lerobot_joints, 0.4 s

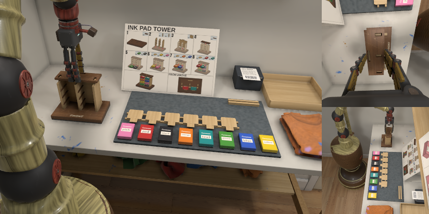R joints -29 -1 25 94 0 61 -81, 480 248 171, 1 1 -100, -94 -34 -1, 58. Torso joints 70. Base. Camera -203 -417 662, 74 34 -58, 43 -90 3
{"j1.pos": -28.7, "j2.pos": -1.3, "j3.pos": 25.4, "j4.pos": 94.5, "j5.pos": 0.2, "j6.pos": 60.7, "j7.pos": -81.0, "grip.pos": 44, "t1.pos": 69.9, "forward.pos": 0.0, "left.pos": 0.0, "turn_left.pos": 0.0}

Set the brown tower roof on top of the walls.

{"j1.pos": -28.8, "j2.pos": -1.1, "j3.pos": 25.9, "j4.pos": 94.8, "j5.pos": 0.1, "j6.pos": 59.6, "j7.pos": -80.9, "grip.pos": 36, "t1.pos": 69.9, "forward.pos": 0.0, "left.pos": 0.0, "turn_left.pos": 0.0}
